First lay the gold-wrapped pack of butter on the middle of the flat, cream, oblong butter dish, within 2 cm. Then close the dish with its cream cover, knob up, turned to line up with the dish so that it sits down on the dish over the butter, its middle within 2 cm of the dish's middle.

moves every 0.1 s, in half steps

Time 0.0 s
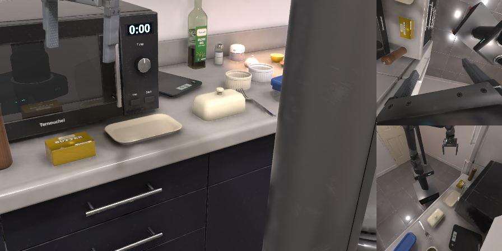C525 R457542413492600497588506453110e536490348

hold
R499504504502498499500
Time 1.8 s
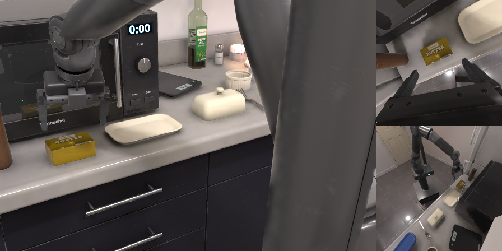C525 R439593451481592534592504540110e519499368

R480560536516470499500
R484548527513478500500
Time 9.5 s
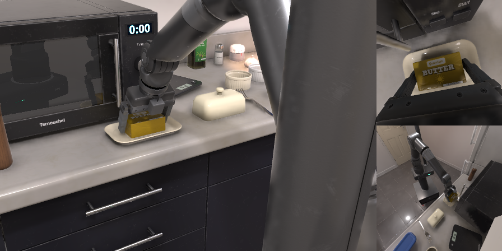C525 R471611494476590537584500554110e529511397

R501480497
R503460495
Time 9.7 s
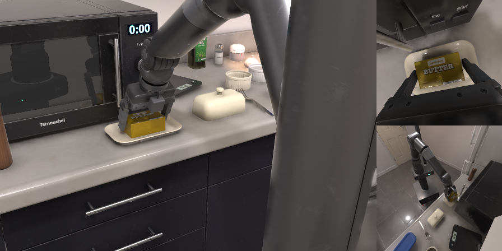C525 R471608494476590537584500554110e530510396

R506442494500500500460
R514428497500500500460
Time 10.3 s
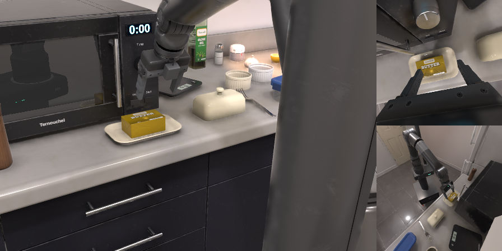C525 R482589498476590538585500553082e536505390

R577498554503504501460
R583504559
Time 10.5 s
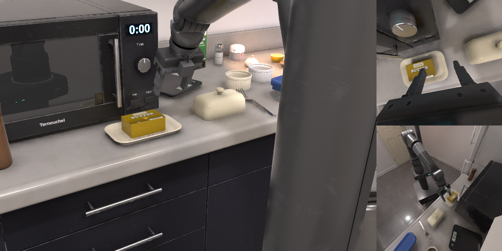C525 R489589503477589538585500552069e539506392

R583506559503502501500
R585506558503504501500
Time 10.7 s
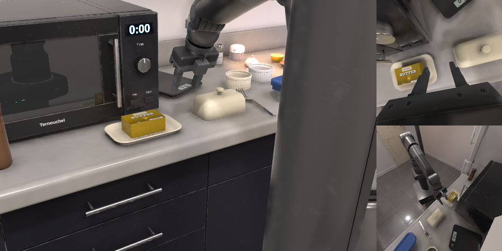C525 R500590511476589539586500551047e543508396

R582506557
R580504557500504500500
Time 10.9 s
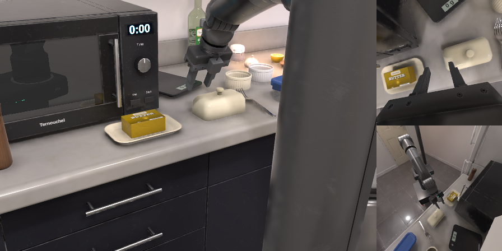C525 R507590515477589540586500551047e547510399

R580506555
R568506547503502501500
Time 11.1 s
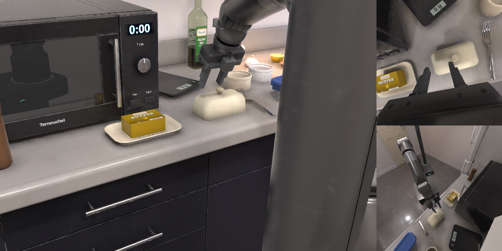C525 R518591523477589540587500549047e550513404

R555504538
R536500526
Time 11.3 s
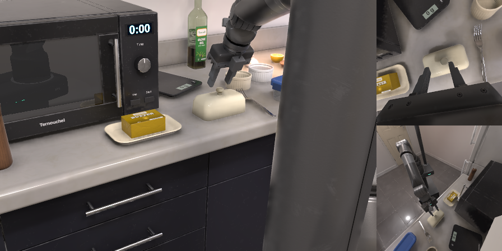C525 R522591526477588541587500549047e553516406

R522502516
R511500507
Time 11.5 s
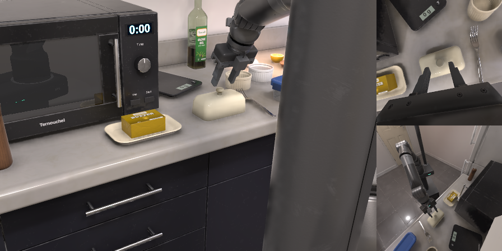C525 R525592528477588541587500549047e554517407

hold
hold
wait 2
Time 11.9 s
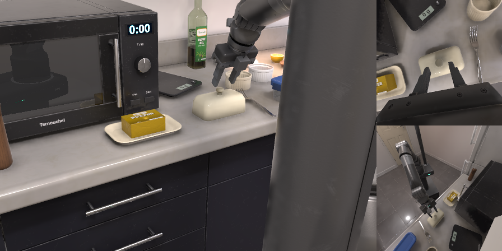C525 R525592528477588541587500549047e554517408

R499506503
R496514508
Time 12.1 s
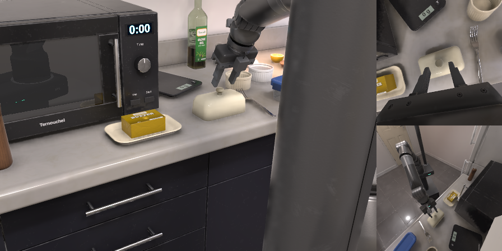C525 R525593528477588541587500549047e554517408

R492524513
R491530516
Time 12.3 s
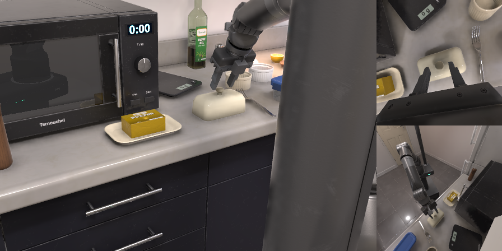C525 R524596530477588541587500549047e554519410

R494526513
R496518508500502500469
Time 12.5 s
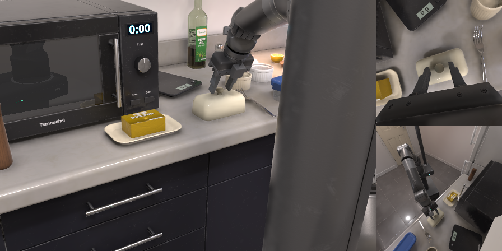C525 R523598531477588541587500549047e553521411

R497508505
R499504503
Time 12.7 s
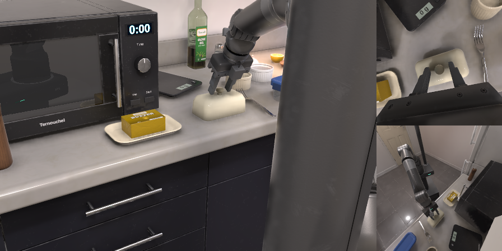C525 R523599532477588541587500548044e553522412

hold
hold
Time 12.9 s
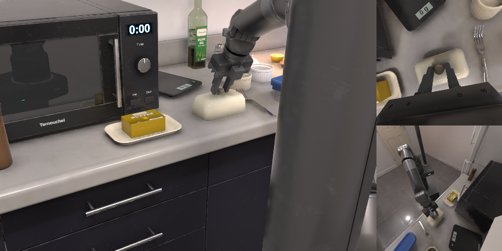C525 R523599532477588541587500548026e553522412

hold
hold
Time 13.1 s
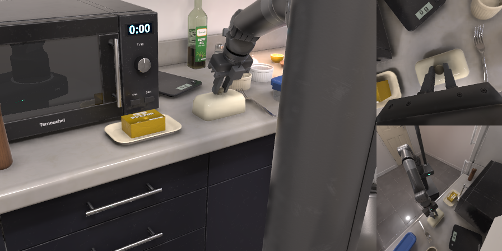C525 R523599532477588541587500548022e553522412

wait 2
R500490500
R499476498
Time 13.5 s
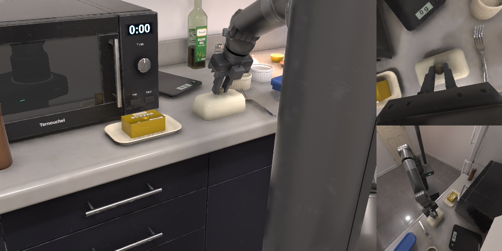C525 R523599532477588541587500548022e553522412

R497452497
R493432492
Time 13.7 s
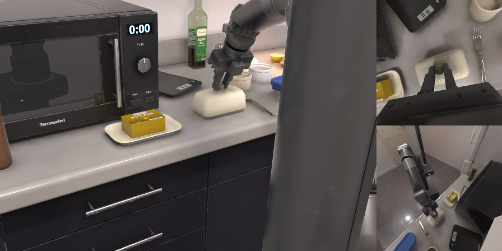C525 R523594531477588541588500548022e552520411

R479428475
R464438457
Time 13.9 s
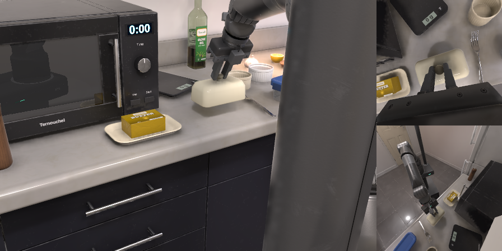C525 R521587529477588541587500548022e551517408

R448460439
R440482427
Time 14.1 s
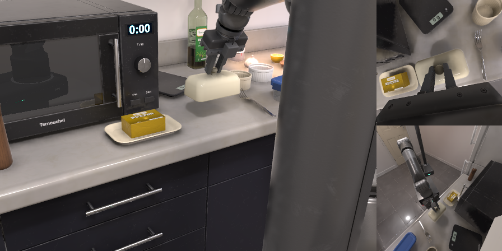C525 R515582523477588541588500548022e549512402

R430494422
R426498424
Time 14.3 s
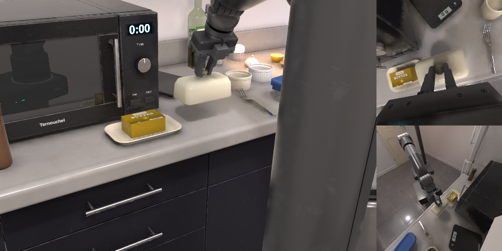C525 R508581514477588541588500548022e547507396

R418500426
R418500431
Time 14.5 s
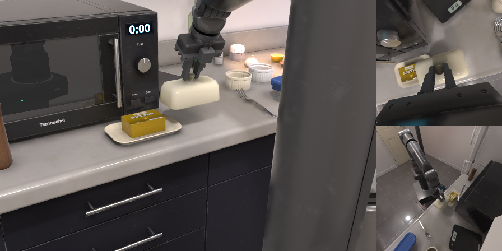C525 R501582508477588541588500548022e543504390

R415500436
R416502440
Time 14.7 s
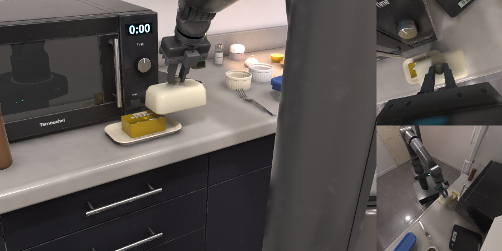C525 R490582499477588541588500548022e540502386

R423502448
R437500458
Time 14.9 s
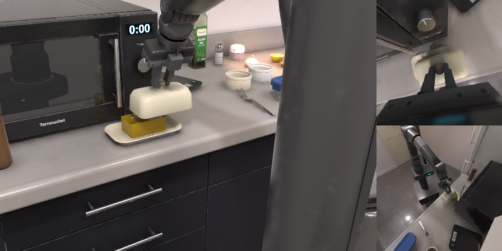C525 R483582494477588541588500548022e536501383

R456498470
R473498484
